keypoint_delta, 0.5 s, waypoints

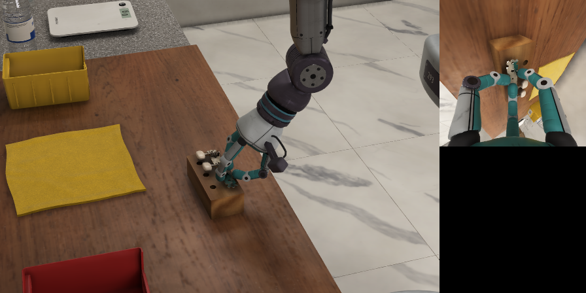R 10 710 945, -53 85 -4, -83 -51 24, 10, tips 0 -11 112, 14 8 125, -8 5 111. Camera 762, 0 57 82, 100 1 0

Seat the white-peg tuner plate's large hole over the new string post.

R501503500490495503507506498t500502499i491493496m500500500
